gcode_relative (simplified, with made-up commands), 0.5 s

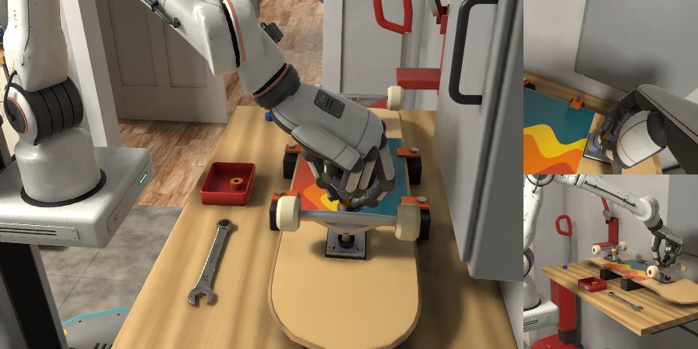R 640 -197 140, 5 20 -98, 99 -16 2, 15, tips 20 49 175, 34 84 177, 8 86 177, -14 61 80, -31 60 72. Base. Camera 647 -902 573, -16 85 -50, 99 16 -4

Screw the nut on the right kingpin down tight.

G91 G1 X0.9 Y-0.9 Z0.8 A-2.5 B-7.1 C34.6 S13.9
M100 (ring) 1.1 0.1 0.1
M100 (little) -1.0 0.4 -0.2
